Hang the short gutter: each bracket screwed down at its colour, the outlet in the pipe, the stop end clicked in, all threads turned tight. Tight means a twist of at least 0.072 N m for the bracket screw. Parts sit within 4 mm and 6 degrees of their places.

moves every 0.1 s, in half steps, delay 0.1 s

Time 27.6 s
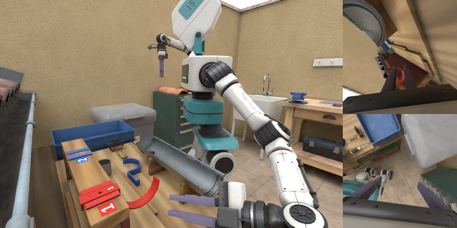C514 R482507571500600500490500600128e543456611 L503581341417530546490575435022e584549378

L494474602430538505500e589416516
L476474607436542503500e564400497
L465474607439544500500e539392480
L460478600441550501500e508396460
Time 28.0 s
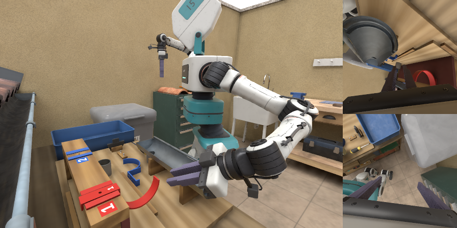C514 R482507571500600500490500600128e543456611 L501575363430554546465531412022e603531381

L456482592443556502503e479420448
L453488580444562500500e450452438
L450492566446566499500
L447498553449570498500
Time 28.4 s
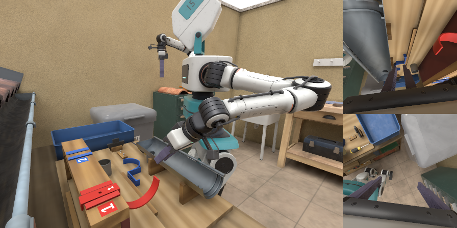C514 R482507571500600500490500600128e543457611 L491572382451575544428494431022e600513370

L447506549453574498500
L444514546458578495500
L439522546465578491500
L435534551472576490500
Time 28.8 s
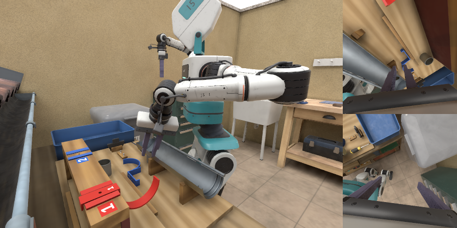C514 R482507571500600500490500600128e543457611 L479574393478591536403481487025e572505353

L433542556476574490500
L432548562481572488500e312478524
L432552569488570488500e316486550
L432552573492570488500
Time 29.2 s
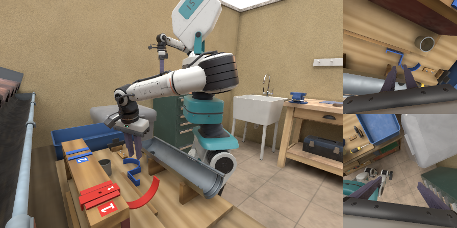C514 R482507571500600500490500600128e543456611 L464584406505597525411493545025e529500352

L437550576494568489500
L447538573499562491500
L458526563504556491500
L472514545505544493500
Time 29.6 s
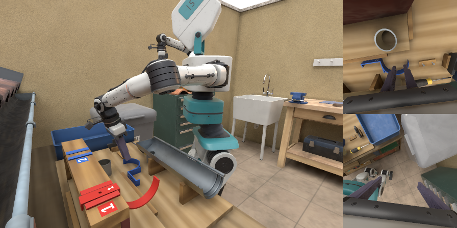C514 R482507571500600500490500600128e543456611 L451594422525596515444501583025e496503370

L483506530503530497500e465506542
L491502516503514499500e482498523
hold
hold
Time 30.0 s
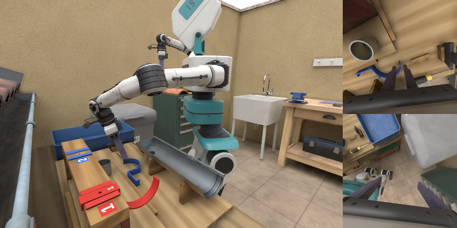C514 R482507571500600500490500600128e543457611 L448595428531594512461501592025e486505381

hold
hold
hold
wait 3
L504516502499500502500
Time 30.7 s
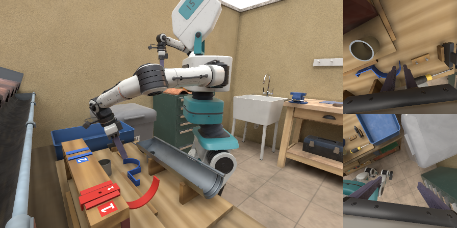C514 R482507571500600500490500600128e543457611 L448595428530595513460501592025e487505381

L505532504500500504500
L506538502
L506532502
L502518501
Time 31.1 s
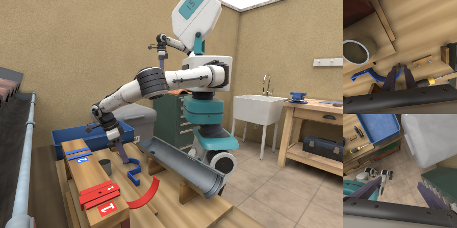C514 R482507571500600500490500600128e543457611 L449602428528595513460500592025e487508381

hold
hold
L500500500500500500475
hold
hold
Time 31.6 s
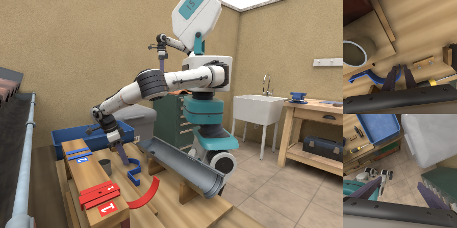C514 R482507571500600500490500600128e543457611 L449603428528595513460500592024e487509381

hold
hold
hold
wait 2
Le503508497
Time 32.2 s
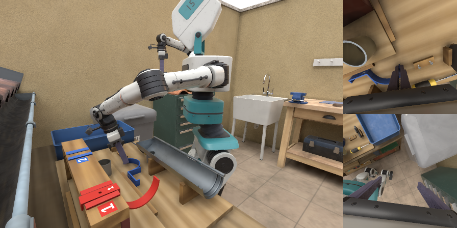C514 R482507571500600500490500600128e543457611 L449603428529595512460500592004e487509381

Le509526493
Le515542491
Le517546492
Le516542494
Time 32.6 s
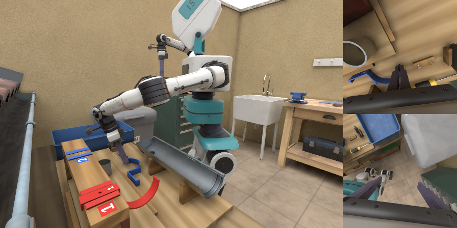C514 R482507571500600500491500600128e543457611 L449603428529595512460501592004e489517380

L501500503e519546495
Le517548501
Le516544503
Le515544506
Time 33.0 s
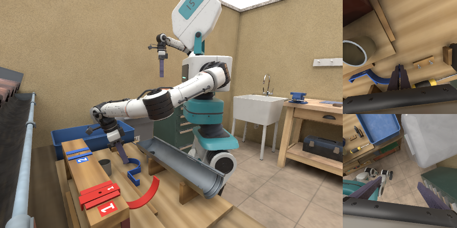C514 R482507571500600500490500600128e543456611 L449603428529595512460500592004e492524380

Le516546509
Le516546513
Le515546515
Le514544519
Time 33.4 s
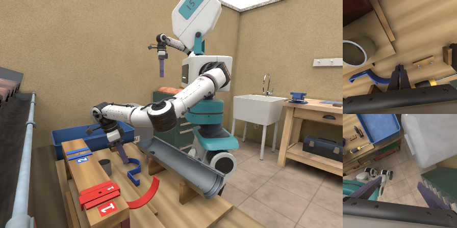C514 R482507571500600500491500600128e543457611 L449603428529595512460500592004e495537383

L500498500e512538518
L500480500e505510504
L500462500
L493454495501494503500
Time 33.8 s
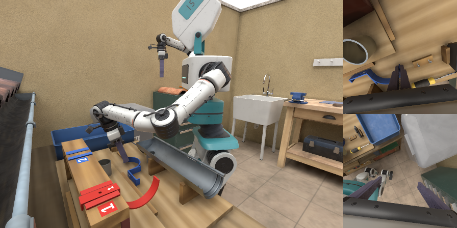C514 R482507571500600500490500600128e543457611 L449600428528595513460499592004e497541385

L489456491501488503500
L476454481501474503500
L463450469500458504500
L455442457501440503500
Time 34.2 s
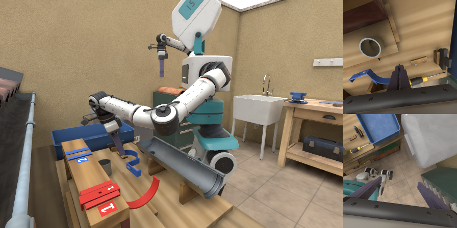C514 R482507571500600500490500600128e543457611 L445590425523596518446497584004e497537382

L450434453502426501500
L453432452503418497500
L459436454506412492500
L468442458507410488500
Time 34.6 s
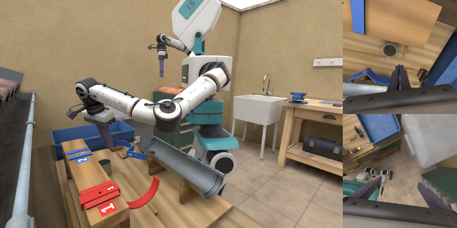C514 R482507571500600500490500600128e543457611 L434576415509595530408496540004e498533377

L478448465511408485500
L489456474514406482500
L500462478516408477500
L511468485521410472500
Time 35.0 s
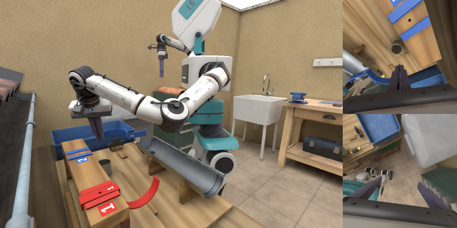C514 R482507571500600500490500600128e543457611 L430565407494591541405507470004e503531372

L517472490523408471500e547508470
L525476493526410470500
L530480495531412468500
L535484500535414465500
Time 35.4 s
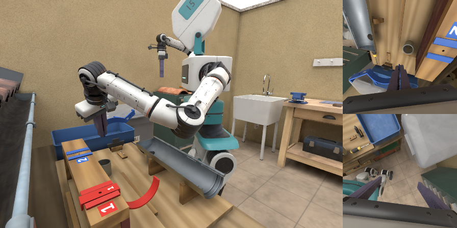C514 R482507571500600500490500600128e543457611 L436558405480584550459539418004e517534365

L537488500537416464500
L540490502541420461500
L543492501543422460500
L543494501546424459500
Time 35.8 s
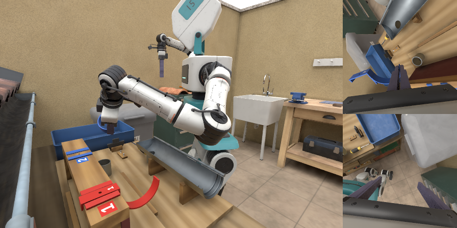C514 R482507571500600500490500600128e543457611 L443556405470577557518563425004e530535360

L543494501548426458500e586502491
L543498501550428458500e585518506
L541500496554432460500
L534502486560438460500
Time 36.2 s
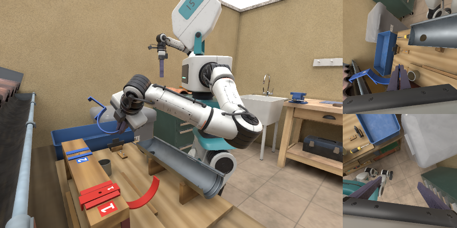C514 R482507571500600500491500600128e543457611 L453556405457565563570568477004e549536358

L526504479563442464500
L514512467563448470500
L501520461561456478500
L494530469553468488500
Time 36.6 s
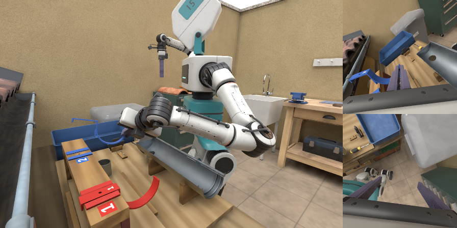C514 R482507571500600500490500600128e543457611 L457558398441542569581539545004e567550370

L492538479542478494500
L493538491522488499500
L496534498506496501500
L500520500
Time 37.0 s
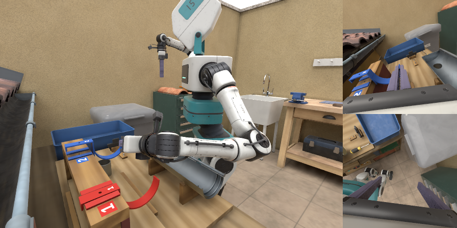C514 R482507571500600500490500600128e543457611 L456565395435529570576526560004e568556377

hold
hold
hold
hold
hold
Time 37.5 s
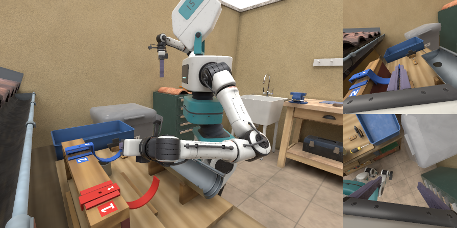C514 R482507571500600500490500600128e543457611 L456567395435530570576526560004e568557377

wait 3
L497502497503496497500
L494506493507494494500
L497514497
L500518500
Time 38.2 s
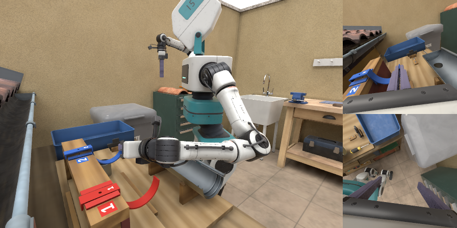C514 R482507571500600500490500600128e543457611 L455568395434530569575522562004e568557377

L498518499496500505500
L498516499493500506500
hold
L500502500499500502500
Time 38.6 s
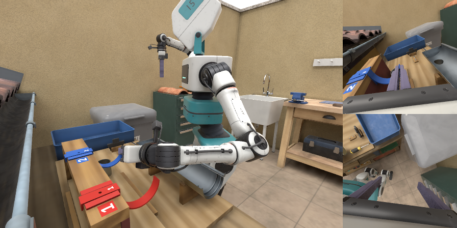C514 R482507571500600500490500600128e543457611 L455572395433530568575525562004e568558379

hold
hold
L500500500500500500518
hold
hold
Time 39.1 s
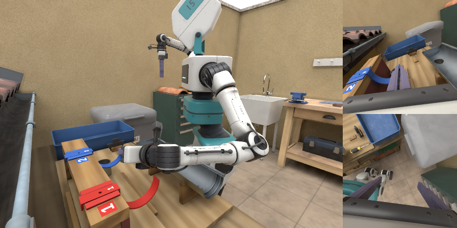C514 R482507571500600500490500600128e543457611 L455572394433530568575525562004e568559379

hold
hold
L500500500
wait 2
L515492485
L529486469497500501500
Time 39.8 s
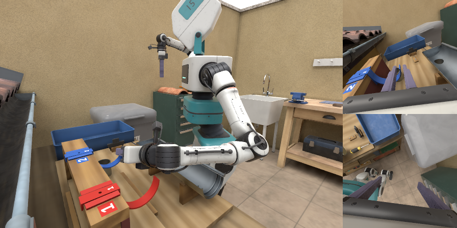C514 R482507571500600500490500600128e543457611 L455572394433530568575525562022e568559379

L534488467482506506500
L531488472465514511500
L526484479445522522500
L523478486429532533500
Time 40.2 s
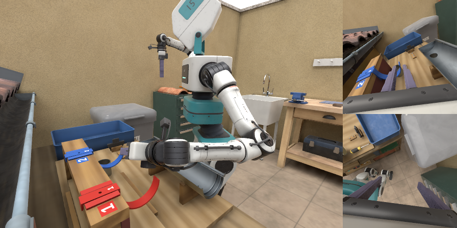C514 R482507571500600500490500600128e543457611 L462569388435536567576537554022e572555376

L519474497424542540500
L514472508425550544500
L508472517428556548500
L502470520430558548500
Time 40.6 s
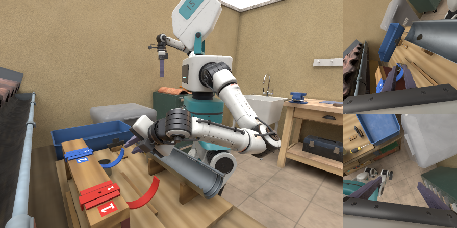C514 R482507571500600500490500600128e543457611 L466563387442555559563577489022e572550372

L498472525432560547500
L496476531433564545500
L491482535434568544500
L488488538435568540500
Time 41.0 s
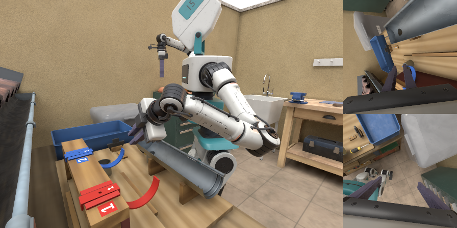C514 R482507571500600500490500600128e543457611 L466558392446565554521573435022e568547368

L484498543437570536500
L480508546439570531500
L478516541450560520500e455434457
L480522537460550513500e455428462
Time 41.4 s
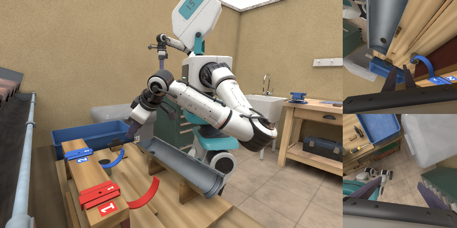C514 R482507571500600500490500600128e543457611 L462557402455576546462531413022e560538360

L481524535465546511497e452430469
L482524532468542508497e447458482
L482524527473538506497e438504502
L481524529476538505497e432536517
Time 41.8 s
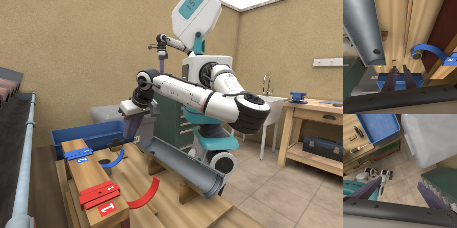C514 R482507571500600500491500600128e543456611 L458562410464585537431502428022e548524353

L480526533474540504497
L478532543467556506500
L474540552461574505500
L471540557459584504500
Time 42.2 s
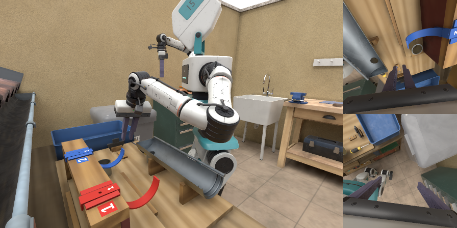C514 R482507571500600500490500600128e543457611 L453570419474593528407484466019e525536362

L471536557462588503500
L475534554466592503500
L476534551471596501500
L480536548474598500500
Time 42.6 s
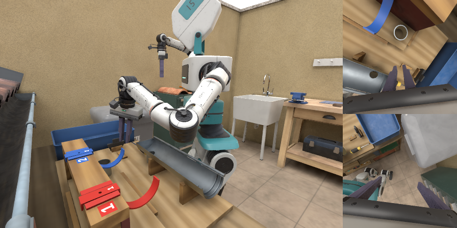C514 R482507571500600500490500600128e543457611 L447578431487598514409483538019e505538375

L481536544479598498500
L484538539482600497500
L487540531484600496500
L491538522491590496500
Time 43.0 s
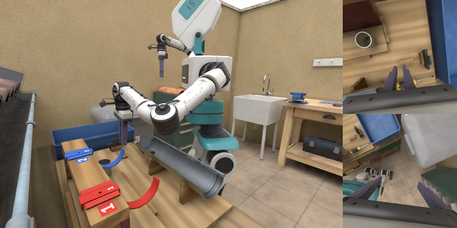C514 R482507571500600500490500600128e543457611 L443586439496600505453494588019e496536383

L495534513494574498500
L497532507496550498500
L499530502498526499500
L500518500
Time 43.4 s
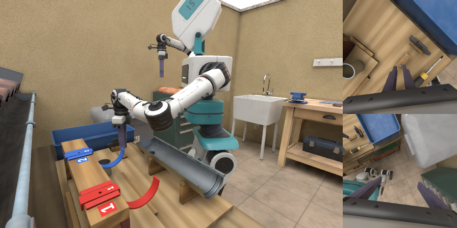C514 R482507571500600500490500600128e543457611 L442594443500600499507501600019e491535387

L500506500502502501500
L500500500
hold
hold
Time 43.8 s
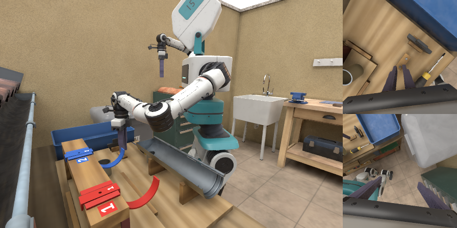C514 R482507571500600500490500600128e543457611 L442596443500600500511500599019e492536387

hold
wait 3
L500510500
L502522501
L502524501
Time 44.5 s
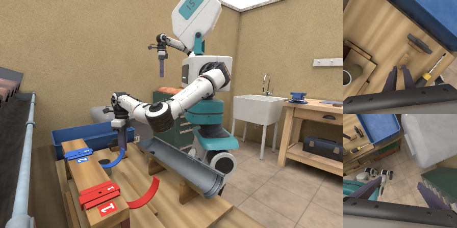C514 R482507571500600500490500600128e543457611 L442597443500600500511500599019e492536387

L500518500
hold
L500502500
L500500500501500498488
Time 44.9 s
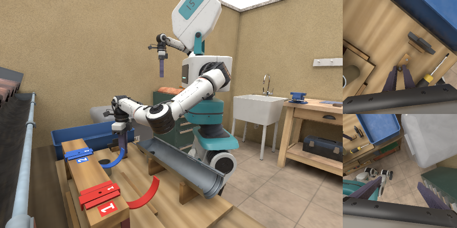C514 R482507571500600500490500600128e543457611 L442601443500600500511500599019e493538388

hold
hold
hold
hold
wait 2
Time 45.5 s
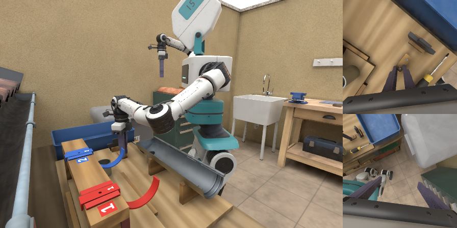C514 R482507571500600500490500600128e543457611 L442601443500600500511500599019e493538388

hold
hold
hold
L500480500500498500500
L501458498500490500500
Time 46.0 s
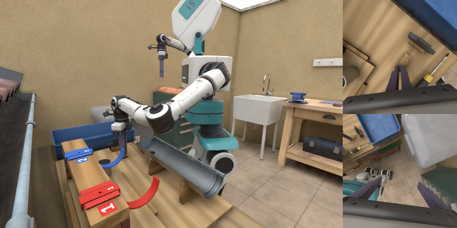C514 R482507571500600500490500600128e543457611 L442601443500600500511500599008e493538388

L499446493500464500500
L501446487498436499500
L502442475498414499500e499476482
L503440462500402500500e502452464
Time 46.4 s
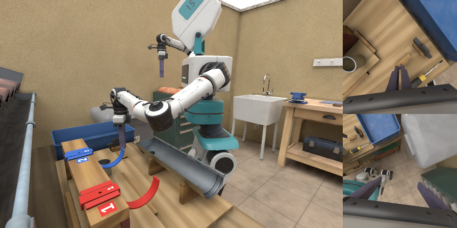C514 R482507571500600500490500600128e543457611 L442588441500600500476500597008e492533385

L506442450500398500500e509442454
L506446444500396500500e515448454
L507450438500396500500e521452455
L507452433499398497500e525466461
